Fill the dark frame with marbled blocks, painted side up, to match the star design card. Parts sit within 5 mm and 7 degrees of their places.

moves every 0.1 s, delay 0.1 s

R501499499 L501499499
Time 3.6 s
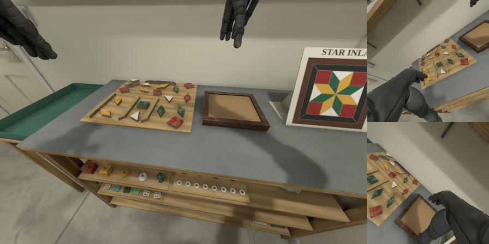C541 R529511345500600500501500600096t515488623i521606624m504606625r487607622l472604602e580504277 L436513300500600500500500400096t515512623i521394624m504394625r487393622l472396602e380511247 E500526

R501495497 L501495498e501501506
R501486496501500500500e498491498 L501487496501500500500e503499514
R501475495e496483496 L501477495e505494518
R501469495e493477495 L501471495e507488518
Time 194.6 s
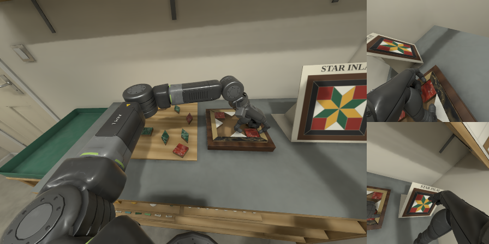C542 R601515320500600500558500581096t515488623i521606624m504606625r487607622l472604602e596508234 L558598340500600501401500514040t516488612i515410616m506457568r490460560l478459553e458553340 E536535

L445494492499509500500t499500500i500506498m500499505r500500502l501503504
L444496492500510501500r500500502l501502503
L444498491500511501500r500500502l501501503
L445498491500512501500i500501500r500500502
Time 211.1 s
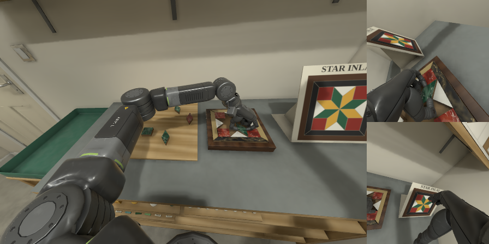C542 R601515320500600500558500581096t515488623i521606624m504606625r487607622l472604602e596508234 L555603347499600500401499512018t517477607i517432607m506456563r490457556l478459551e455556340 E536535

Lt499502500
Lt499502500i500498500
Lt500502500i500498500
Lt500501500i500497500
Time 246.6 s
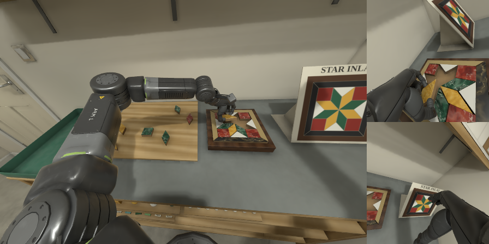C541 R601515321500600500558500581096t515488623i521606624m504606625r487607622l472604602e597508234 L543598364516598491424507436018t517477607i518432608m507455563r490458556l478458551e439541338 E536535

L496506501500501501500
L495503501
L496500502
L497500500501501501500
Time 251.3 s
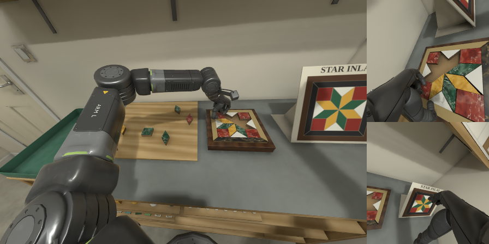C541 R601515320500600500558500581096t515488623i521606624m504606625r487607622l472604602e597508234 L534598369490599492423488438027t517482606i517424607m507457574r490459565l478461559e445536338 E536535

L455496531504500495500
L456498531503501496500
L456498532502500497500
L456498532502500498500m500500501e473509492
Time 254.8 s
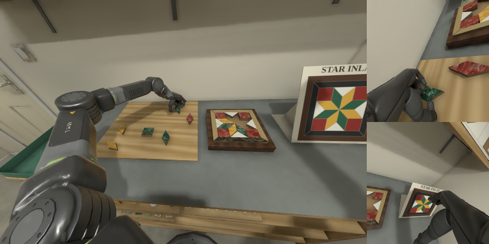C541 R601515321500600500558500581096t515488623i521606624m504606625r487607622l472604602e597509234 L482609403500600500422500438027t517482606i517424607m507457575r490460566l479461560e413550330 E536535

Lt500496500i500505500
Lt500496500i500505500
Lt500497500i500505500
Li501505500
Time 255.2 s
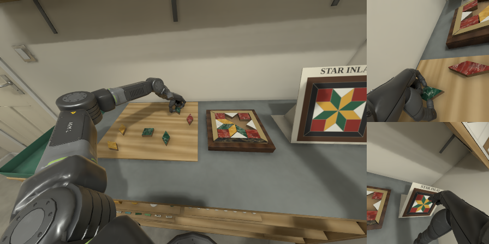C541 R602516321500600500558500581096t515488623i521606624m504606625r487607622l472604602e597509234 L482610404500600500422500438021t516479606i517429608m507457575r490460566l479461560e413550330 E536535

Lt500498500i500502500
Lt500499500i500503499m500500499r500499499l500500499
Lt501495498i501506497m500500497r500500497l500500497
L500498499t501491497i502510496
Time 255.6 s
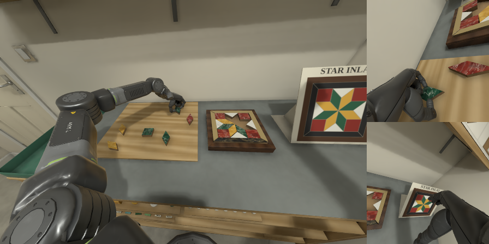C541 R601516321500600500558500581096t515488623i521606624m504606625r487607622l472604602e597508234 L482610404500600500422500438019t516478607i517432608m507457574r490460566l479461559e413550330 E536535

L500491499m500500497r500500497l501500497
L503484498t500489497i502512496m500500497r500500497
L513477494m500500497r500500497l501499498
L525476488m500500497r500500497l500500498
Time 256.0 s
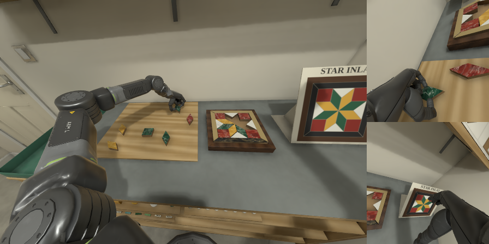C541 R601516321500600500558500581096t515488623i521606624m504606625r487607622l472604602e598509234 L483606403500600500422500438018t517477607i517432608m507457570r490460562l479461556e413550330 E536535

L538478482t501489496i502512495m500500497r500500497l500500498
L547483477e517488507
L551487475499500499500m500500497r500499498l500499498e523486509
L552488474e527488510
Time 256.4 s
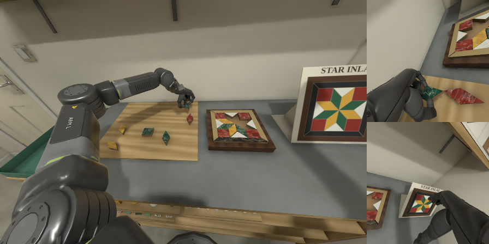C541 R601515321500600500558500581096t515488623i521606624m504606625r487607622l472604602e597508234 L498598396500600500422500438018t517477607i518432608m507457566r490460559l479460553e417545332 E536535

L551488473498499499500
L550491471497499499500m500499498r500499499l500499499
L551493471496499499500
L550494471496499498500e534491507
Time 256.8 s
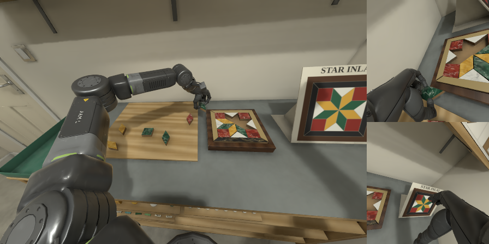C541 R601515321500600500558500581096t515488623i521606624m504606625r487607622l472604602e597508234 L519594386501600496422499437018t517477607i518432608m507456564r490459557l478459552e428541336 E536535

L551496470494499498500m500499499r499499499e537492506
L548499471493499497500e536496505
L544505474493499497500e534500504
L536507479494499498500
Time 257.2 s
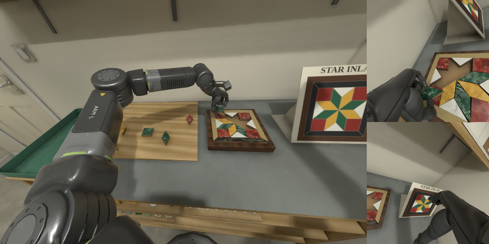C541 R601516321500600500558500581096t515488623i521606624m504606625r487607622l472604602e597508234 L539594374504599488423495436018t517477607i518432608m507455562r490458556l478459551e442538338 E536535

L527507484496500499500
L517505490498500499500
L508502495
hold
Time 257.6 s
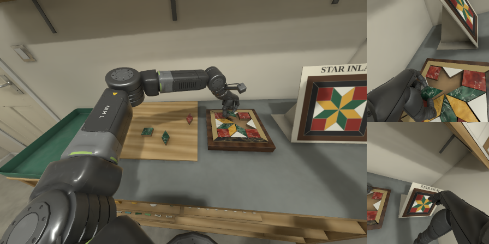C541 R601515321500600500558500581096t515488623i521606624m504606625r487607622l472604602e597508234 L549597368506598482423493436019t517477607i518432608m507455562r490458556l478459551e451539339 E536535

hold
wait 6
L499499499
hold
hold
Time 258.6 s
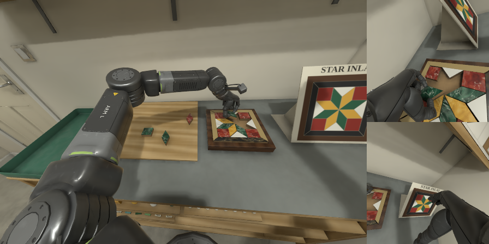C541 R601515321500600500558500581096t515488623i521606624m504606625r487607622l472604602e597508234 L549597368506598483423493436019t517477607i518432608m507455562r490458556l478459551e452539339 E536535

hold
L499502499
L498505500500501500500
L498507501
L499506502
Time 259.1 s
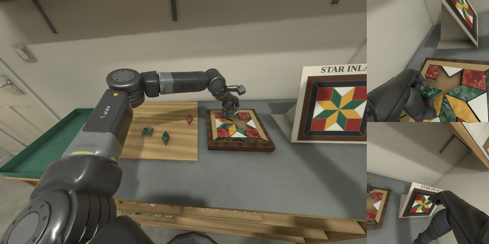C541 R601515321500600500558500581096t515488623i521606624m504606625r487607622l472604602e597508234 L549599369506598483423493437019t517477607i518432608m507455562r490458556l478459551e452540339 E536535

L499503503
L499500503
L501499501
L503499499
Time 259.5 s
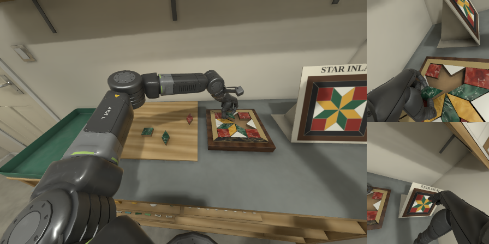C541 R601515321500600500558500581096t515488623i521606624m504606625r487607622l472604602e597508234 L548600370506598482423493437019t517477607i518432608m507455562r490458556l478459551e452541339 E536535

hold
L501499499
L498499500
L497499501
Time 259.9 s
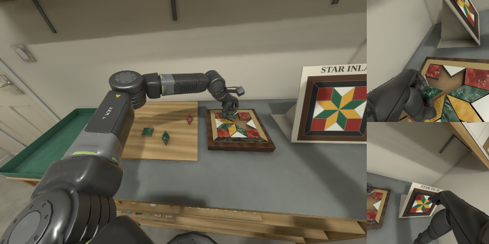C541 R601515321500600500558500581096t515488623i521606624m504606625r487607622l472604602e597508234 L549600370506598482423493437019t518477607i518432608m507455562r490458556l478459551e453541339 E536535

L497499501501499500500t499489495r500499499
L499500499
L500500498502500501500
L500501498503500501500
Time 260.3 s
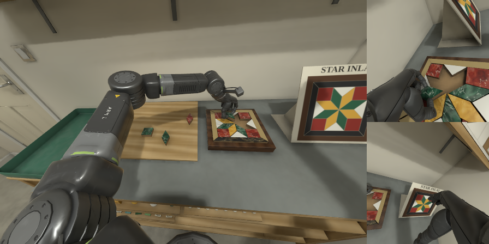C541 R601515321500600500558500581096t515488623i521606624m504606625r487607622l472604602e597508234 L548601370506598483423494436018t517477607i518432608m507455562r490457556l478459551e452541339 E536535

L500501498504500501500
L500501498504500501500
L500500498505500502500
L500501498505500502500
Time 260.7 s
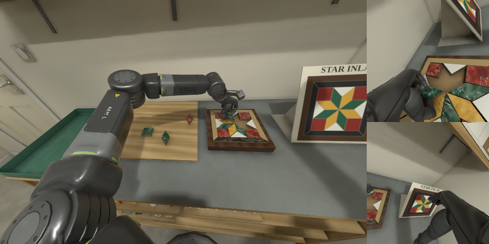C541 R601515321500600500558500581096t515488623i521606624m504606625r487607622l472604602e597508234 L548602370504599489423496436018t517477607i518432608m507455562r490457556l478459551e452541339 E536535

L501501498505500502500
L501501498505500501500
L500501498505500501500
L500501498504500501500t500492497i501509496e504495499
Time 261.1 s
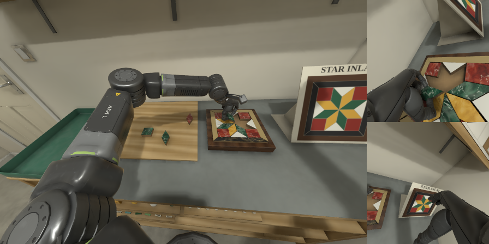C541 R601515321500600500558500581096t515488623i521606624m504606625r487607622l472604602e597508234 L549603370502600496424499436018t517477607i518432608m507455562r490457556l478459551e453539339 E536535

L500500498503500501500t500497499i500503499
Lt500501500i500499500
Lt500502500i500499500
Lt500503500i500498500
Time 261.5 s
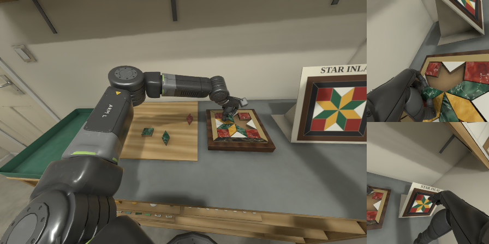C541 R601515321500600500558500581096t515488623i521606624m504606625r487607622l472604602e597508234 L549603370501600499424500436019t517477607i517431608m507455562r490457556l478459551e454538339 E536535

Lt500503500i500497500
Li500496501
Lt500502500
Lt499502500i499497501
Lt499501500
Lt500499500
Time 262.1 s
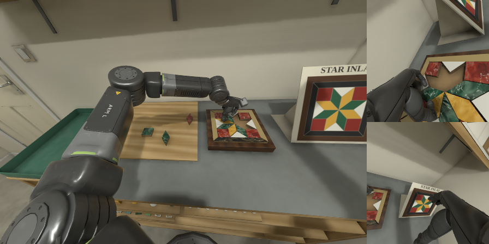C541 R601515321500600500558500581096t515488623i521606624m504606625r487607622l472604602e597508234 L549603370501600499424500436025t516481607i517429608m507455562r490457556l478459551e454538339 E536535

hold
Li500498501
Lt500499500
L498496499
L496491499
L487487500500502500500t500503500i500494501m500501504r500502502l500501502
L474486500500504500500i499497500m500501506r500502506l500501503
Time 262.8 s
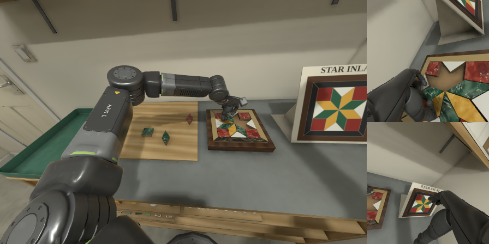C541 R601515321500600500558500581096t515488623i521606624m504606625r487607622l472604602e597508234 L548602370501600499424500435024t516480607i517427609m507455562r490457556l478459551e453537339 E536535

L459488499500504500500i499499499m500500506r500500505l501503504
L449490497500504500500m500500506r500500503l501501505
L445492495500504500500m500501505r500500502e447501490
L445493493500504501500m500501504r500500502l500499503
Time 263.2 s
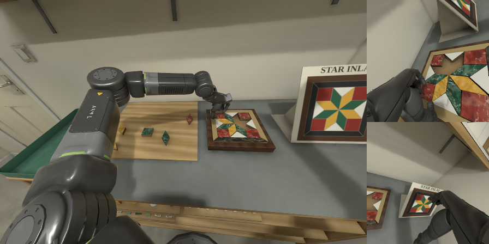C541 R601515321500600500558500581096t515488623i521606624m504606625r487607622l472604602e597508234 L533598370501600499420500439028t516483607i516424608m507456570r490459561l479461556e437538337 E536535

L445494491500504501500r500500502l500500502
L445495489500503501500r500500502
L446494489500502500500m500500501r500500502
L446495488500502500500
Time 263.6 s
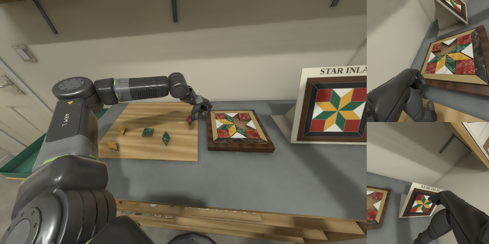C541 R601516321500600500558500581096t515488623i521606624m504606625r487607622l472604602e597509234 L511596368501600500417500444027t516483607i516424608m507457573r490459564l478461559e416541331 E536535

L445496487r500501501
L445496487500502501500r500501501
L445496486
L445497486
